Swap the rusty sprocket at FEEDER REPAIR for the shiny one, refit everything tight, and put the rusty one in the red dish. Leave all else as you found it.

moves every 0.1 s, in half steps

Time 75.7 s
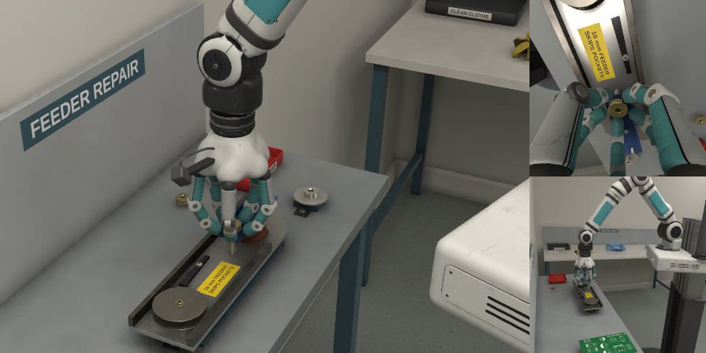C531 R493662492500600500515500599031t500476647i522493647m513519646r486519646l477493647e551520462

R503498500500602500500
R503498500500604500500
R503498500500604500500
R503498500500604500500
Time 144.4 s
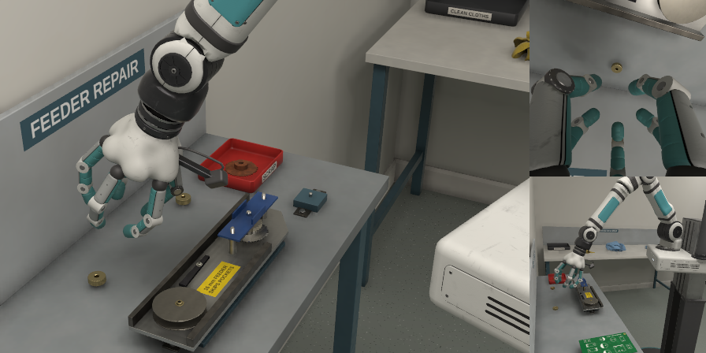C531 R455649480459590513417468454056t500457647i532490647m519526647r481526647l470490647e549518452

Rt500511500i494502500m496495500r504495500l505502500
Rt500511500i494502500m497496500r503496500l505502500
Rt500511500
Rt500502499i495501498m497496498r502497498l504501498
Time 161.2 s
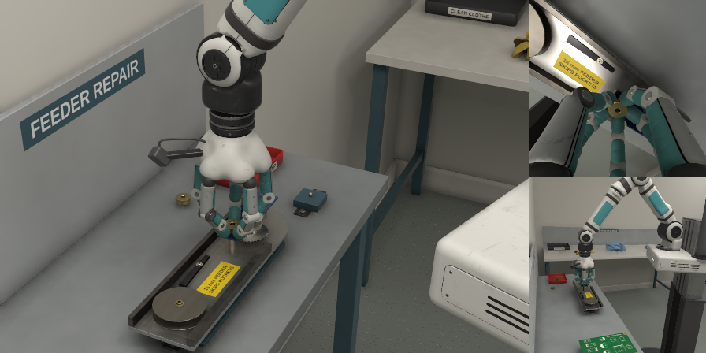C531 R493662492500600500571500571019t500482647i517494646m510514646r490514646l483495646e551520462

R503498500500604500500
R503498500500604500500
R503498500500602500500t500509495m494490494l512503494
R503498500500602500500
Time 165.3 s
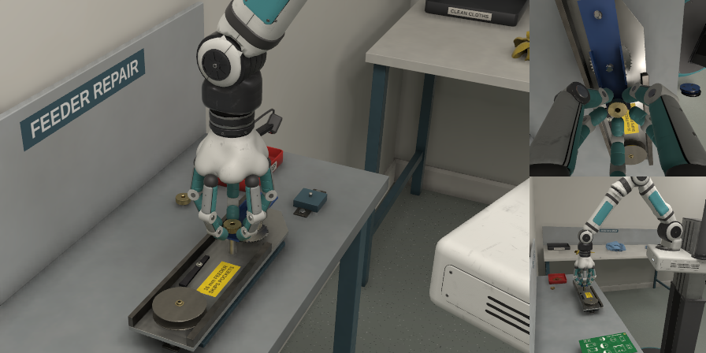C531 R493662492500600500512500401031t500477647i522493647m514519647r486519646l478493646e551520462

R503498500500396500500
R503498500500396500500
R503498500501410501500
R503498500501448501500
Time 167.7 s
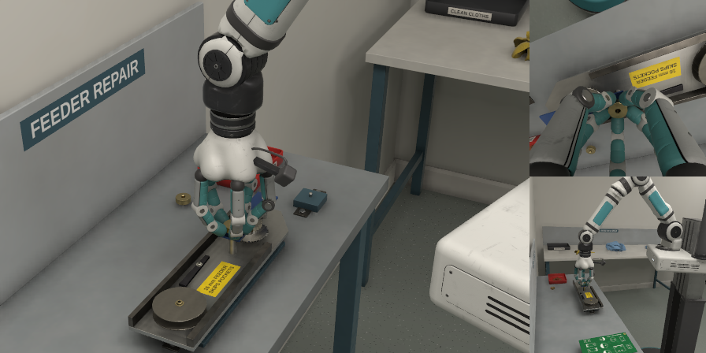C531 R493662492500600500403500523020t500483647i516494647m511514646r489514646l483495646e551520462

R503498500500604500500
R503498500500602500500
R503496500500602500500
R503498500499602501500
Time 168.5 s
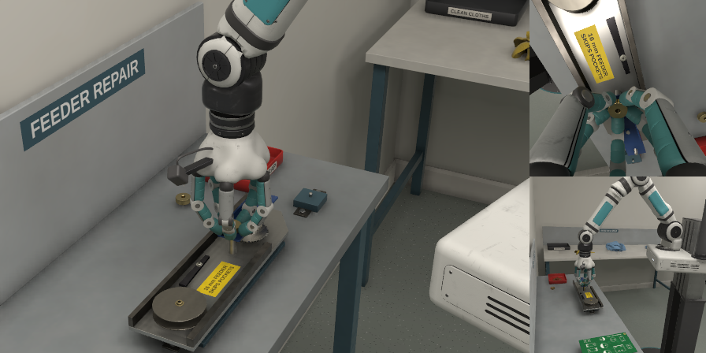C531 R493662492500600500521500598020t500483647i516495647m511514646r489515646l483495646e551520463

R504496501500602500500
R504498501500602500500
R503498500500604500500
R503496500500604500500
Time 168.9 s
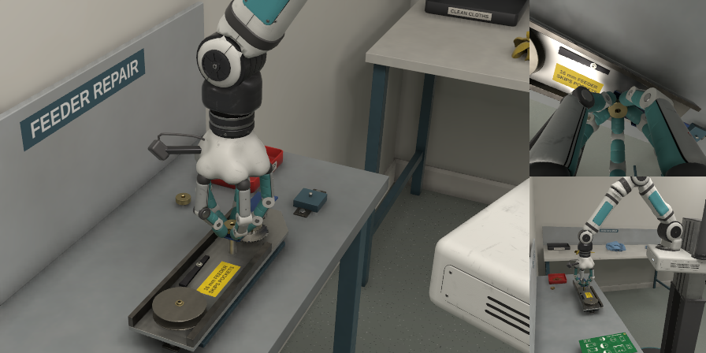C531 R493662492500600500583500555020t500483647i517495647m511514646r489515646l483495646e551520463

R503498500500602500500
R503498500500602500500
R504496501500602500500
R504498501500576500500
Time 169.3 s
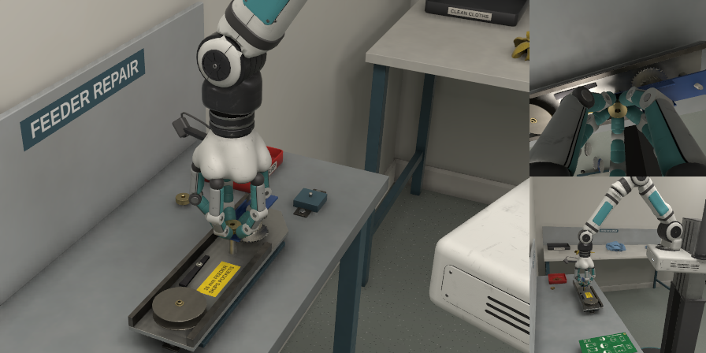C531 R493662493500600500599500484020t500482647i516495647m511514646r489515646l483495646e551520463

R503498500500534500500
R503496500500508500500
hold
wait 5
Rt500507497i491503496m493494496r506493496l509501496
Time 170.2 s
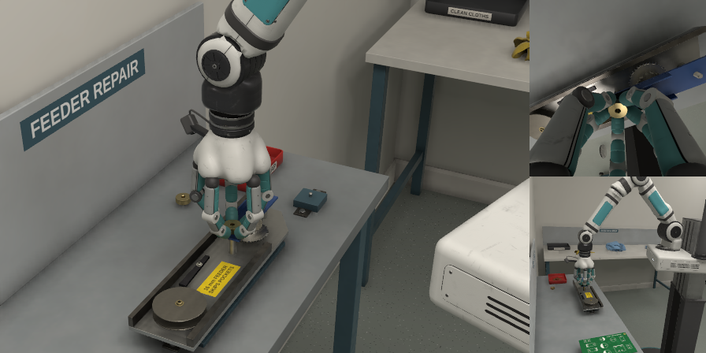C531 R493662493500600500597500476020t500483647i516495647m511514646r489515646l483495646e551520463

R504496498500498500500t500502499i497501499m498498499r502498499l503500499
R504496498500494500500t500499500i501500500m501500500r500501500l499500500
R503496500500484500500
R503498500500450500500t500500499i500500499m500501499r500501499l499500499
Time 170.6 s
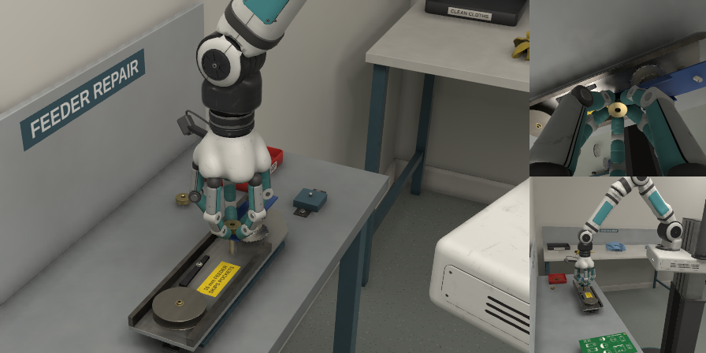C531 R493662492500600500599500487023t500481647i518494647m512515647r488516647l481494646e551520462

R503498500500416500500t500499499i500500499m500501499r500501499
R503498500499400501500t500497500i503499500m502503500r498503500l497499500
R503498500499396501500t500496500i504498499m503504500l496499500
R504498501501396501500m502503500l497499500
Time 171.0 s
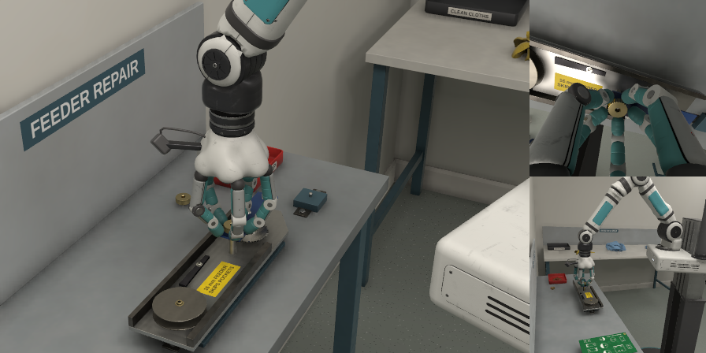C531 R493662492500600500582500558029t500477647i521493646m514518646r487518647l479493646e551520463

R503498500501396501500i502499500m501501500l499500500
R503498500500396500500
R503498500500398500500l500500501
R503498500500398500500
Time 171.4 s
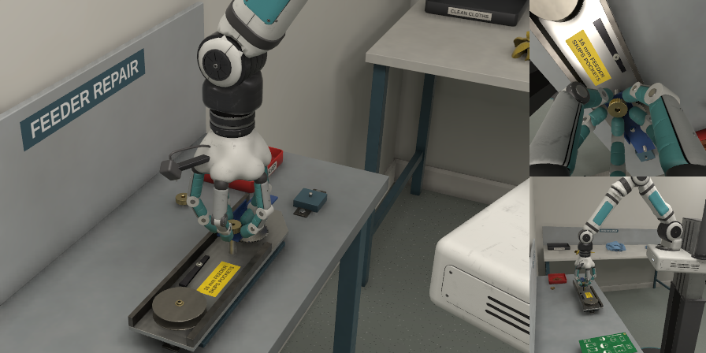C531 R493662492500600500518500598031t500477647i523493647m514519646r486519647l478493646e551520462

R503498500500396500500
R503498500500396500500
R503498500500396500500
R503498500500396500500
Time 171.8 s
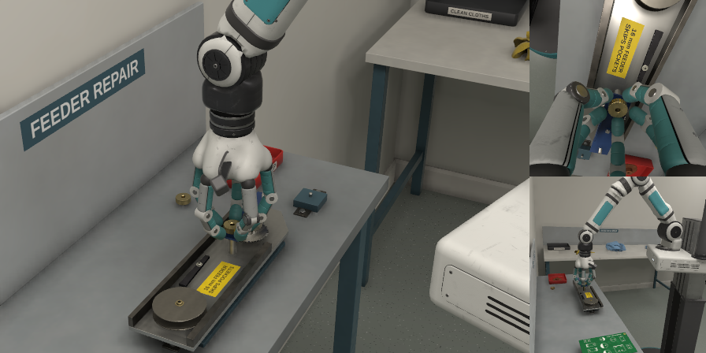C531 R493662492500600500443500582031t500477647i523493647m514519646r486519647l478493647e551520462

R503498500500396500500
R503498500500398500500
R503498500500398500500
R503498500500396500500
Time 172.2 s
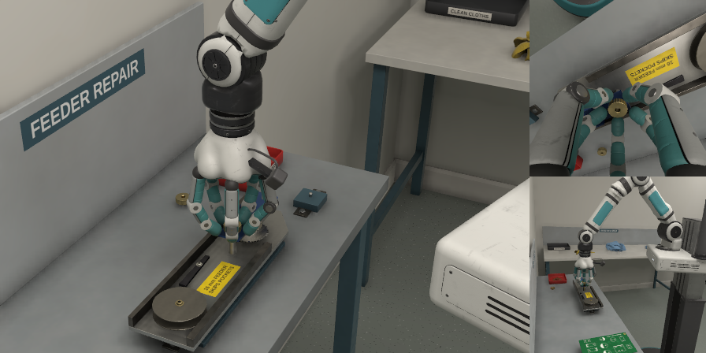C531 R493662492500600500402500518031t500477647i523493647m514519646r486519647l478493647e551520462

R503498500500396500500
R503498500500396500500
R503498500500396500500
R503498500500396500500
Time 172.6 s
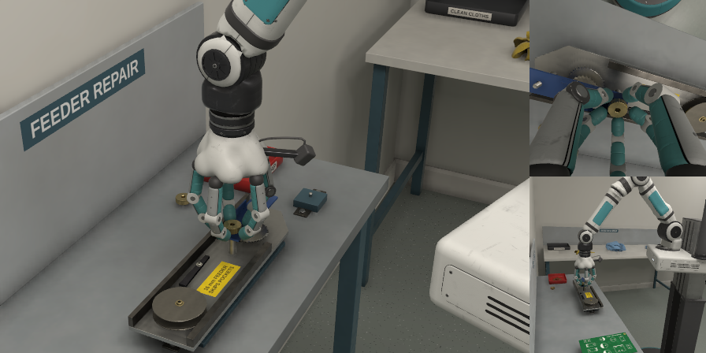C531 R493662492500600500418500443031t500477647i523493647m514519646r486519647l478493647e551520462

R503498500500398500500
R503498500500398500500
R503498500499396501500
R503498500499396501500
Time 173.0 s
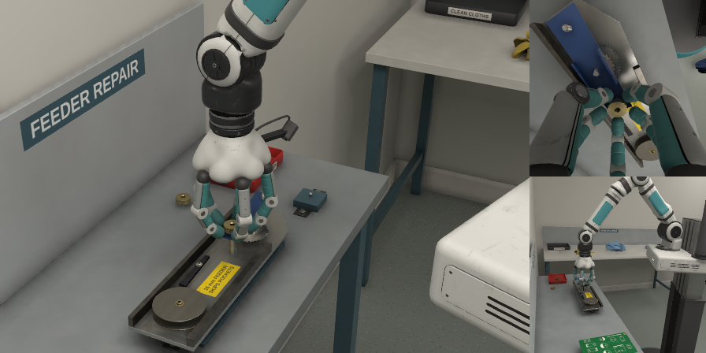C531 R493662492500600499481499402031t500477647i523493647m514519646r486519647l478493647e551520463

R504498501501396501500
R503498500501396501500
R503498500500398500500
R503498500500398500500
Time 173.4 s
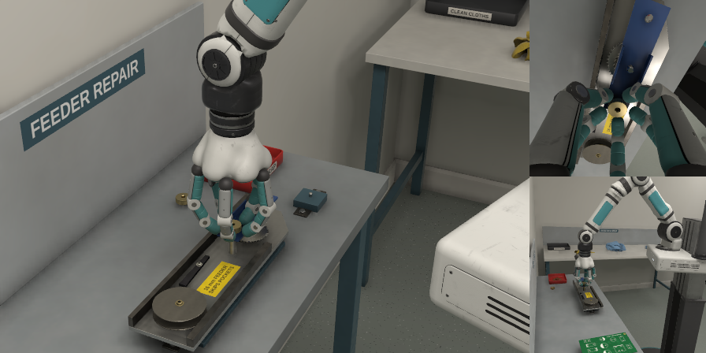C531 R493662492500600500555500417031t500477647i522493647m514519646r486519647l478493647e551520462

R503498500500424500500
R503498500500464500500
hold
hold
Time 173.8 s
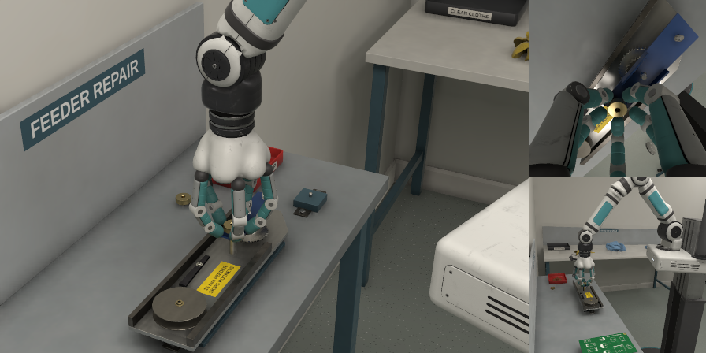C531 R493662492500600500575500434031t500477647i522493647m514519646r486519647l478493647e551520462

hold
Ri499500500r500499500l501500500
R503498500500502503500t500504500i496501500m498497500r502497500l504501500
R503498500500506503500t500505500i495501500m497496500r503496500l505501500
R503498500500512500500t500505500i495502500r503496500l505502500
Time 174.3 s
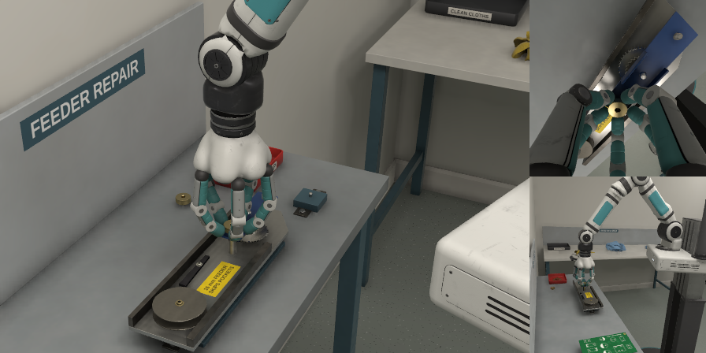C531 R493662492499600500572500431024t500480647i519494647m512517647r488516647l481494647e551520462

R503498500500524500500t500505500i495502500m497496500r503496500l505502500
R503498500500556500500t500500499i497501500m497496500r501499500l501500500
R503498500500588500500t500503498i494502497m496496497r503495497l506501497
R503498500500600500500t500508495i488504492m492491493r507489492l513503492
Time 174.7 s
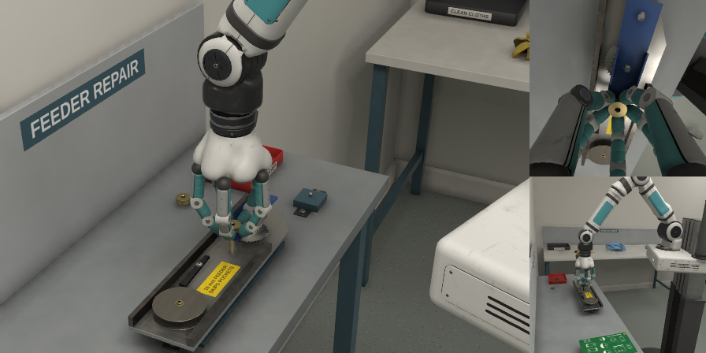C531 R493662492500600500532500405021t500481646i517494647m511515647r489515647l482495647e551520462

R503498500500602500500t500513493i482507488m489486489r511484489l519505488
R503498500500602500500t500513493l519505488
R503496500499602501500t500512494m489487490l519504489
R503496500499604501500
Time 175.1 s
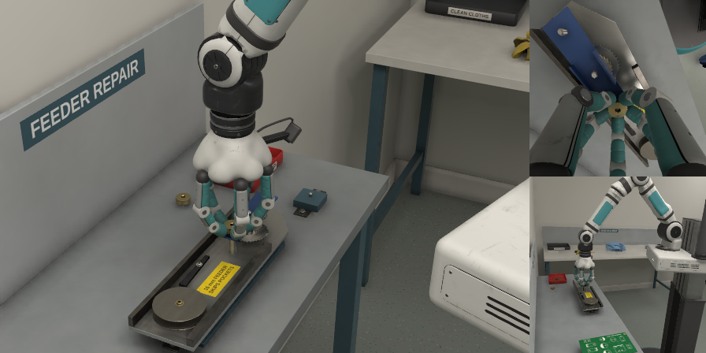C531 R493662492499600500457499410019t500483646i516494646m511514646r490514646l483496646e551520462

R503496500500604500500l519503489
R503496500500602500500m488488490
R503496500500602500500
R503496500500604500500
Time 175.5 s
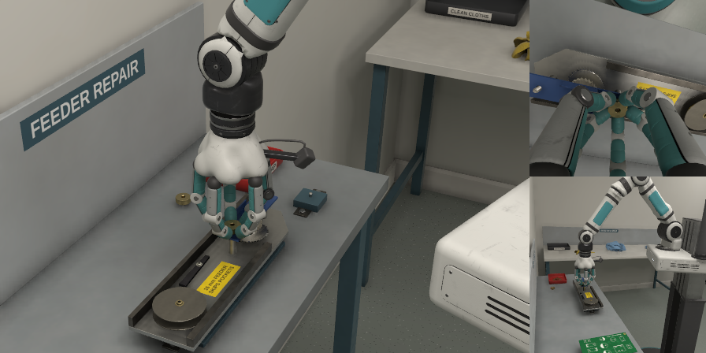C531 R493662492500600500406500466019t500483646i516494646m511514646r490514646l483495646e551520462

R503496500499604501500
R503496500499602501500
R503496500500602500500
R503496500500602500500
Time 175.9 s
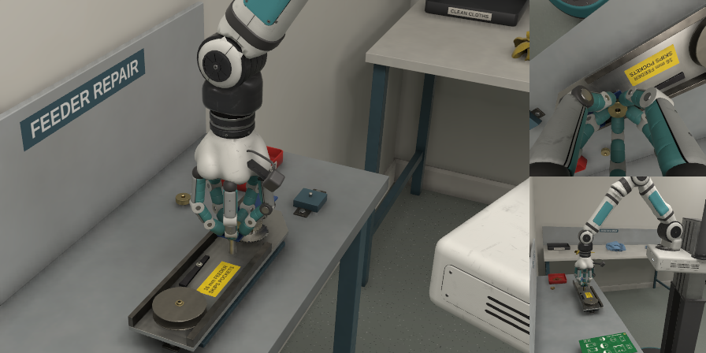C531 R493662492500600500409500541019t500483646i516494646m511514646r490514646l483495646e551520462

R503496500499602501500
R503496500499604501500
R503496500500604500500i484507490m488488490l519502489
R503496500500602500500
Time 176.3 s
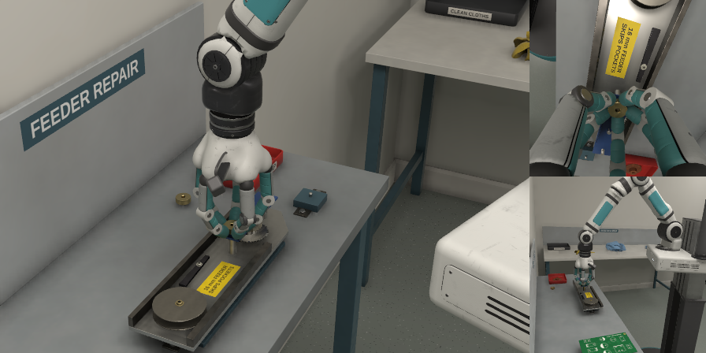C531 R493662492500600500464500593019t500483646i516494646m511514646r490514646l483495646e551520462

R503496500499602501500
R503496500499602501500
R503496500500602500500
R503496500500604500500
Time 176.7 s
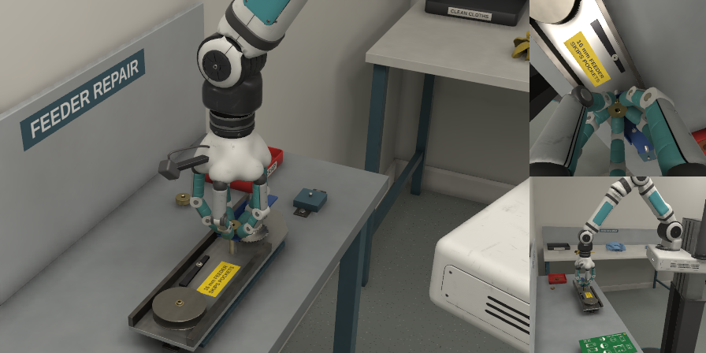C531 R493662492500600500539500592019t500483646i516495646m511514646r489514646l483495646e551520463

R503496500500604500500
R503496500500602500500
R503496500500602500500
R503496500500602500500
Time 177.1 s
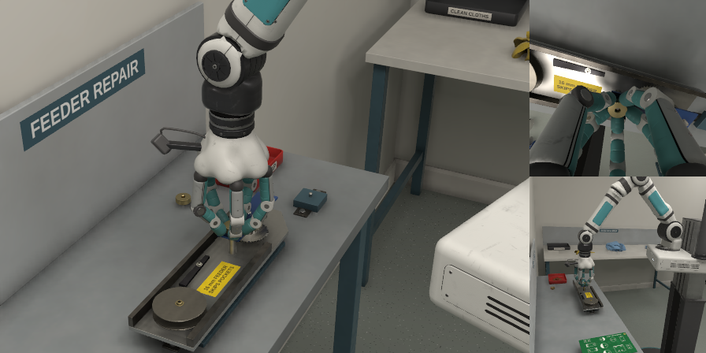C531 R493662492500600500592500538019t500482646i516495646m511514646r489514646l483495646e551521463

R503496500500602500500
R503496500500602500500
R503496500501576501500
R503496500501536501500
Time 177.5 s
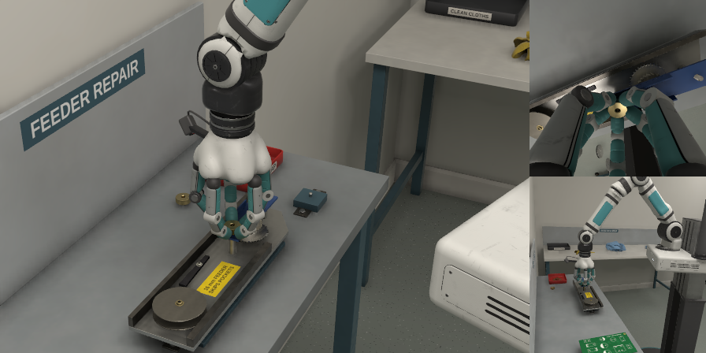C531 R493662493500600500597500477019t500482646i516495646m511514646r489514646l483495646e551520463

hold
hold
R503496500500498500500t500508496i488504493m492491494r508489493l514502493
R503496500500496500500t500502499i496501498m497497498r502497498l504501498
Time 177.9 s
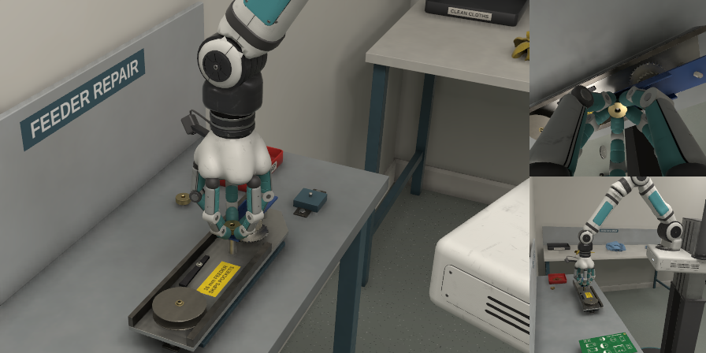C531 R493662493500600500597500476020t500482646i517495646m511514646r489514646l483495647e551520462

R503496500500494500500t500499500i501500500m500501500r500501500l499500500
R503498500500484500500
R503498500500450500500t500499500i501500500m501500500r500501500
R503498500500414500500m501500499l500500499
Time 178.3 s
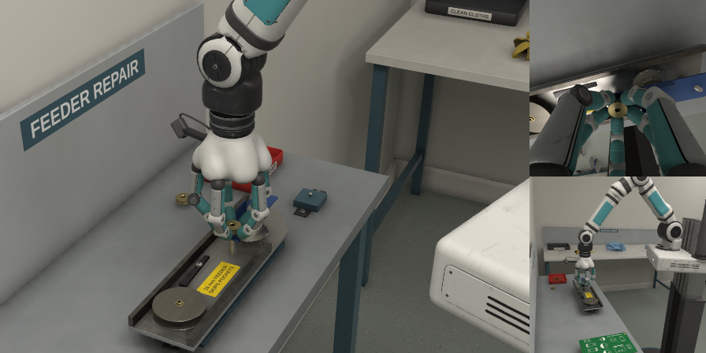C531 R493662492500600500600500503024t500480646i519495647m511516646r488516647l482494647e551520463

R503498500500396500500t500497499i503498499m502502499r499502499l497499499
R503498500500394500500m502503499r498502499
R503498500500394500500t500498500m502502500r499502500l497499500
R503498500500394500500m501501500r499502500
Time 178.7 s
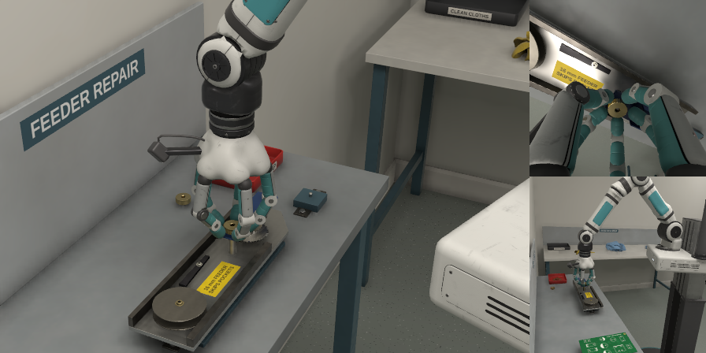C531 R493662492500600500567500574029t500478646i521493646m513518645r487518646l479493646e551520462

R503498500500394500500t500499501i501500501m500500501
R504498501500394500500
R504498501500394500500m500501501
R503498500500394500500
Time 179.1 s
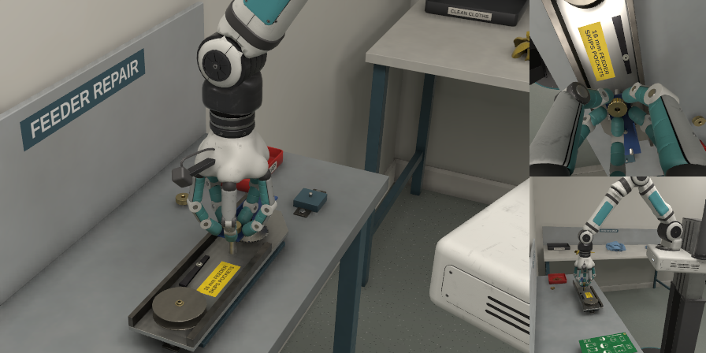C531 R493662493500600500494500600030t500477647i522493647m513519646r486518646l478493646e551520463

R503498500500394500500
R503498500500394500500
R503498500500394500500
R503498500500394500500
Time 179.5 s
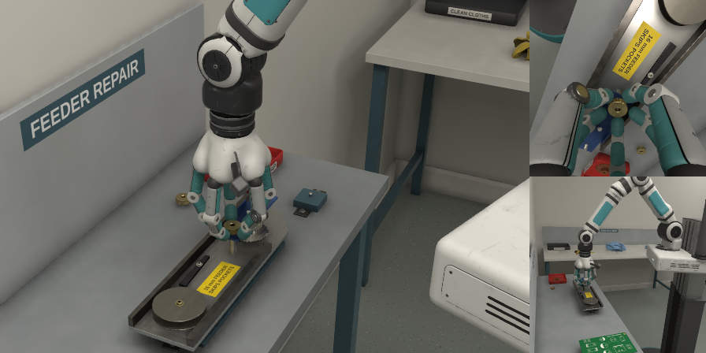C531 R493662493500600500424500565030t500477647i522493647m513519647r486518646l478493646e551520463

R503498500500396500500
R503498500500396500500
R503498500500394500500
R503498500500394500500
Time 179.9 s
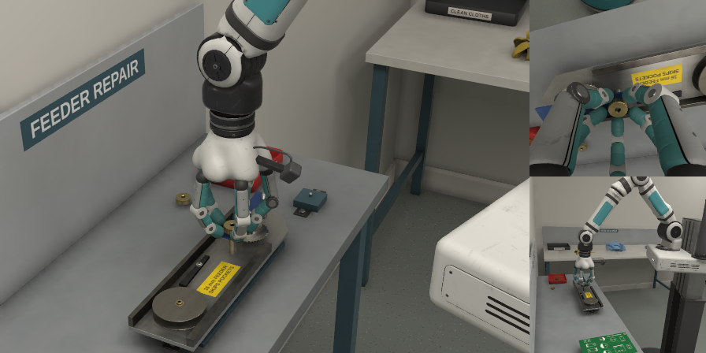C531 R493662493500600500400500491030t500477647i522493647m513519647r486518646l478493646e551520463

R503498500500394500500
R503498500500394500500
R503498500500394500500
R503498500500402500500
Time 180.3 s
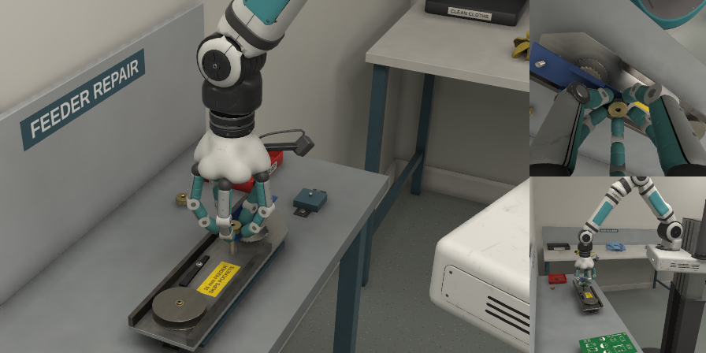C531 R493662493500600500436500423030t500477647i522493647m513519647r486519646l478493646e551520463

R503498500500438500500
hold
hold
R503498500501500501500
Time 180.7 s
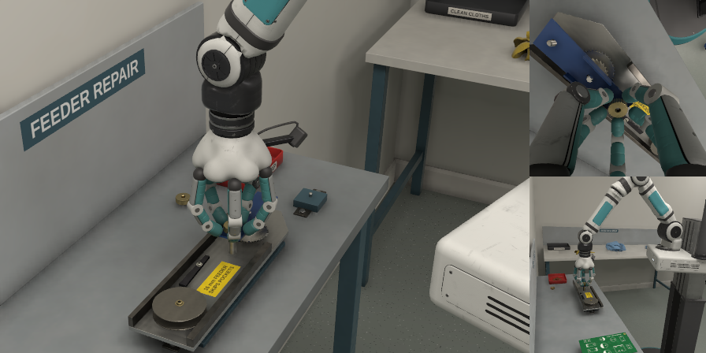C531 R493662493500600500451500413030t500477647i522493647m513519647r486518646l478493646e551521463

hold
hold
R503498500499502501500t500502500i498501500m499499500l501501500
R503498500499504501500t500505500i495502500m497496500r502497500l504502500
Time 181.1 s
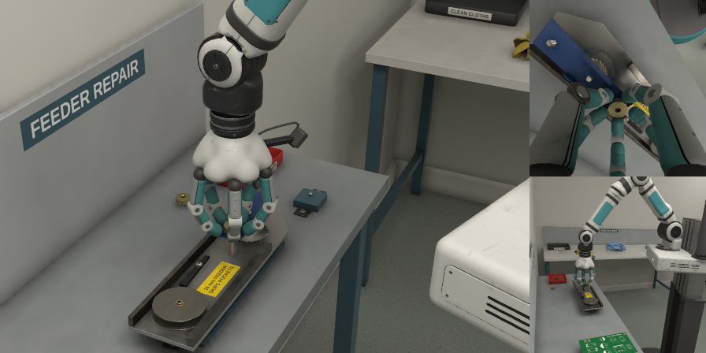C531 R493662492499600500451499413029t500478647i521493647m513519647r486518646l479493646e551520463

R503498500500512500500
R503498500500526500500t500505500i495501500m497496500r502497500l504501500
R503498500500558500500t500501500i499500499m497496500r503497500l504501500
R503498500500588500500t500500499m500500499r503497500l505501500
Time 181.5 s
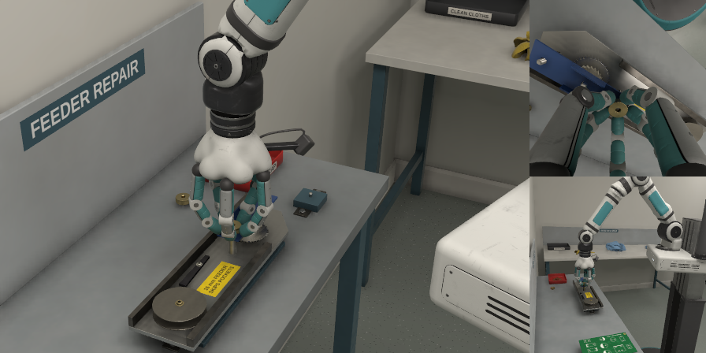C531 R493662493500600500426500433022t500481647i518494647m511515648r489516647l482494647e551520463

R503498500500602500500t500502499i497501499m498498499r501499500l501500500
R503498500499604499500t500508497i490504496m494492495r504494496l507502496
R503500500497604500500t500513494i483506491m489487491r507489492l514504491
R503500500500604500500t500515493i481507489m487484489r510485490l518505489
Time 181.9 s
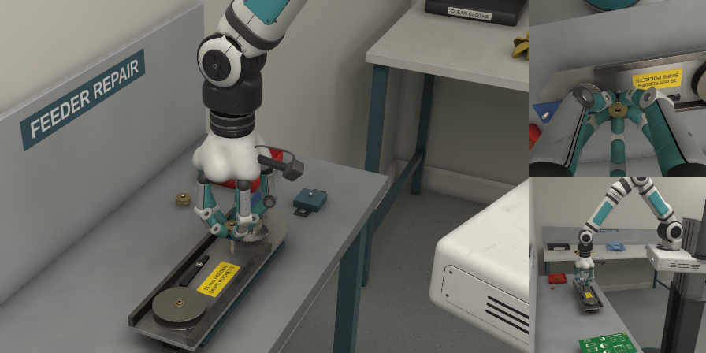C531 R493662492500600499400500505020t500483647i516494647m511514647r490515646l483495646e551521463

R503498500500604500500t500514492r509486490l518504489
R503498500500606500500t500513493
R503498500500606500500i483506490
R503498500500604500500
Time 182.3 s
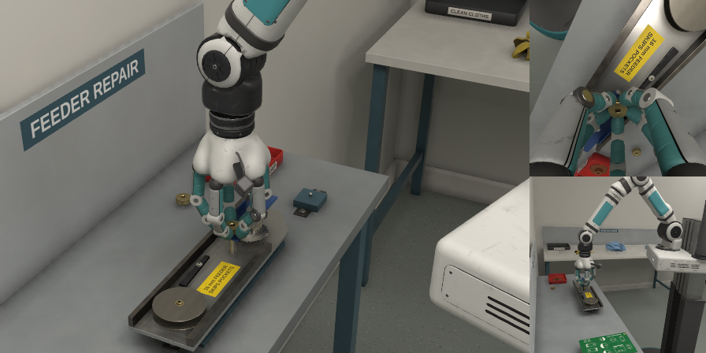C531 R493662492500600500433500575019t500483647i516494646m511514647r489515646l483496646e551521463

R503498500500604500500
R503498500500604500500
R504498501500604500500
R504498501500606500500m487486490l518502490
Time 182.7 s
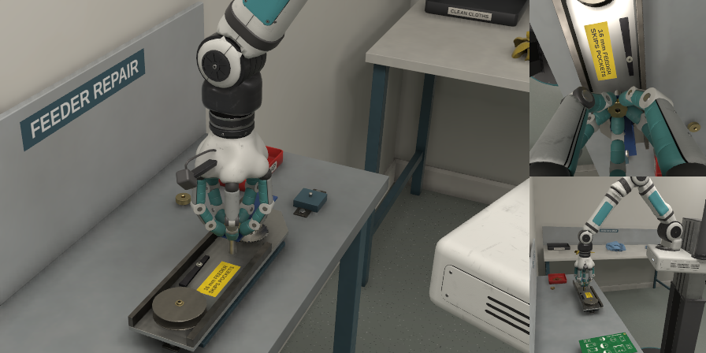C531 R493662492500600499506501600019t500483647i516494646m511514646r489514646l483496646e551521463

R504498501500606500500
R504498501500604500500
R503498500500604500500
R503498500500606500500
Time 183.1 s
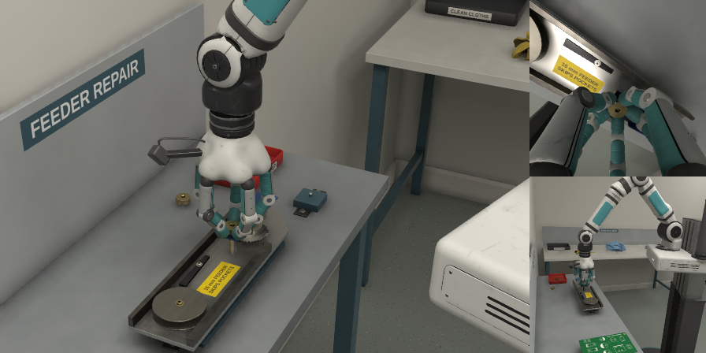C531 R493662492500600499575501566019t500483647i516494646m511514647r490515646l483495646e551521463

R503498500500606500500m486487489l518502489
R504498498500604500500
R504498498500604500500i484508490l519500489
R503498500500598500500i485510490m485488489r506485491l519498489
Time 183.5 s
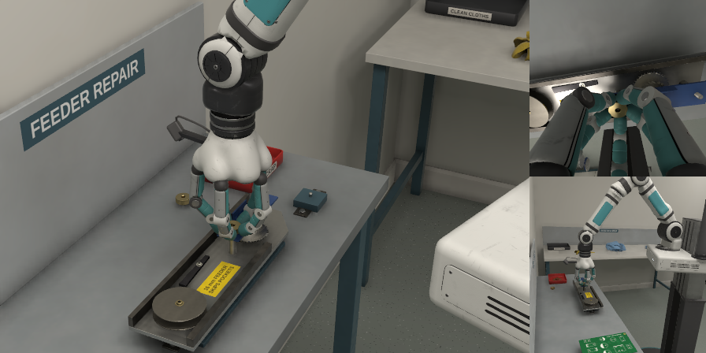C531 R493662492499600500600501495019t500483647i514490646m513512646r494517645l483497646e551520463

R503496500500562500500i486513490r503484492l520497490
R506496500500524500500i487515491m482490489r500481492l519498490
Ri489517491
Rr499480491l520497489
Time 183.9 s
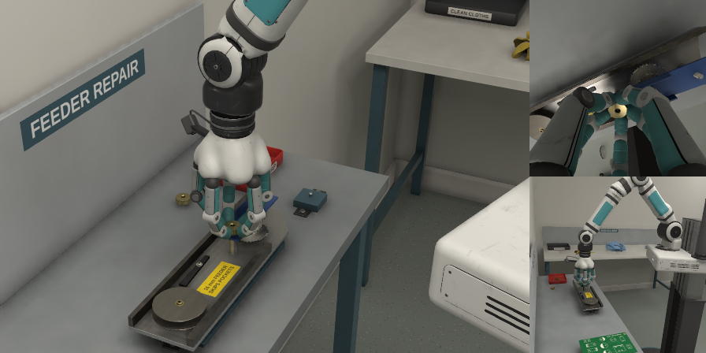C531 R493662493499600500597501476019t500483647i514490646m512512646r493517645l483496646e551520463

Rt500510494i490510493m489491492r503486493l515498492
Rt500503498i497504498m495497498r500495498l505500498
R504498498500498500500t500499500i500499500m501500500r501500500l500501500
Ri501500500m500501500r500501500l500501500
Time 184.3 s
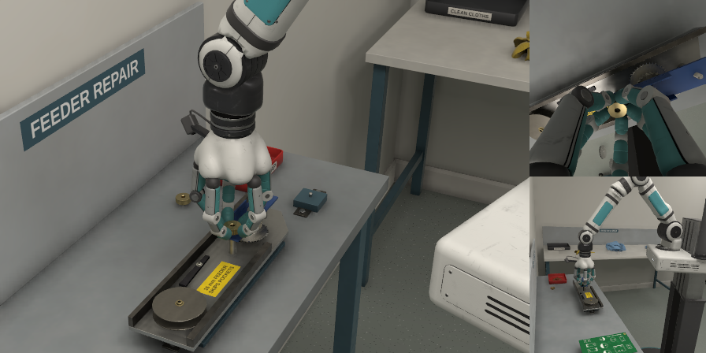C531 R493662493499600500597501477022t500481647i514488646m514512647r494518646l482496646e551520463

Rm500501500r499501500l499500500
Rt500500499i501501500m500501500
R503498500t500498499i503501499m501503499r497502499l497499499
Rt500493499i508501499m502507499r494504500l494497499
R503496500t500493500i510502500m501507500r493504501l494497500
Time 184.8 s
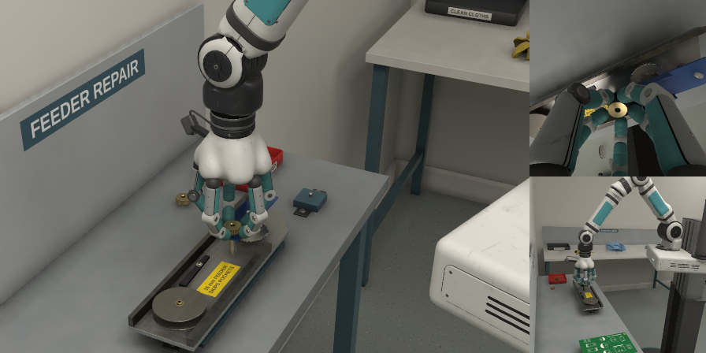C531 R493662492500600500597500477030t500477646i519489645m515517646r490521645l478494645e551520463

R503482500t500496501i507503501r494502502l497497501
R501468501500498500500t500499500r497499501
R500462508503478503500
R498466520504454507500m500501500
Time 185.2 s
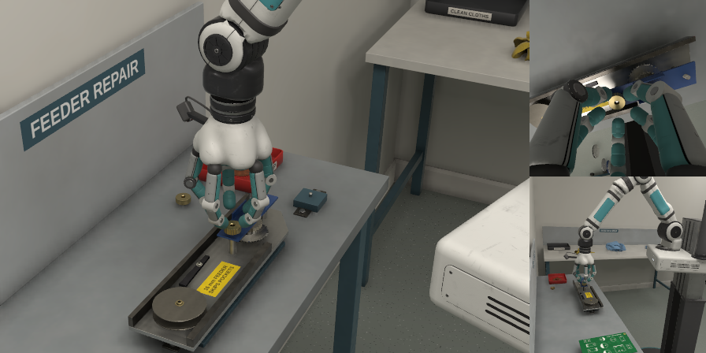C531 R493656494498600501599502489035t500474646i525492647m516520646r486521646l476492647e554518461

R494474536507438510500
R489482550510432510500
R485488560513428507500r499500500
R484494561516426507500
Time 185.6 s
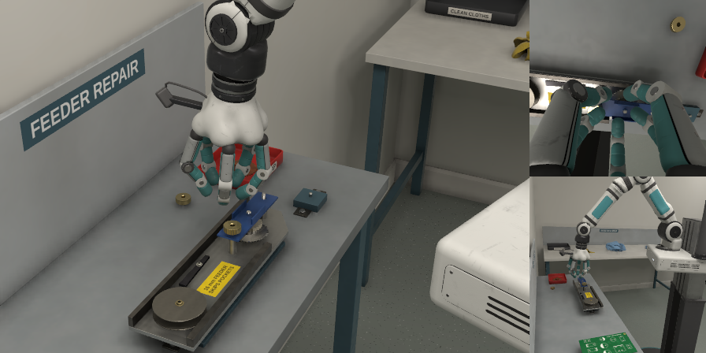C531 R489653505490599506591507540035t500474646i525492647m516521646r485521646l476492647e556517463

R484498561519422506500
R486500561521418504500
R485500563523416502500
R485502560526416502500
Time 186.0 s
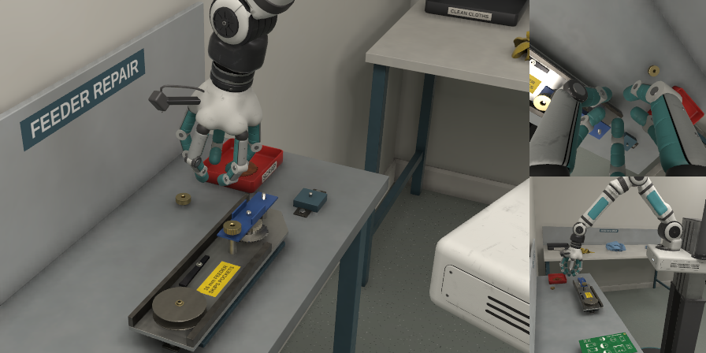C531 R485653519481597513551499586035t500474646i525492647m516521646r485521646l476492647e556520468

R486504556528416499500
R489504553530418498500
R490502546531422496500
R491502538531426493500
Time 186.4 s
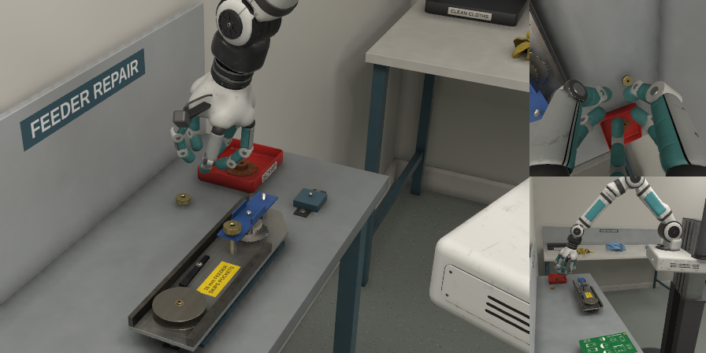C531 R481654530474594520493477597035t500474646i525492647m516521646r485521646l476492647e555522472

R494502530531430493500
R497502524531434493500
R499500518529438492500
R499500513527444492500
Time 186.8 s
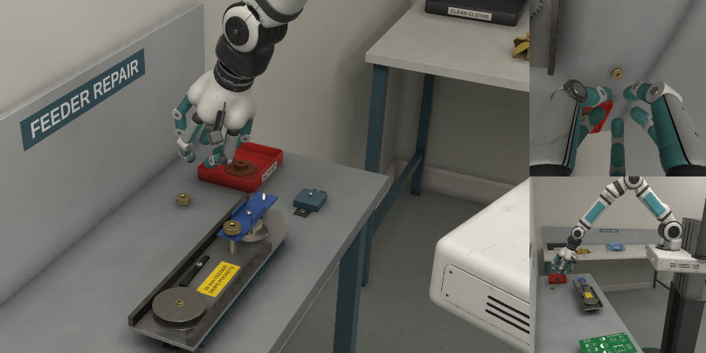C531 R480655535467591527448459575035t500474646i525492647m516521646r485521646l476492647e555523474

R502500507518466495500
R503498503507488498500
hold
hold
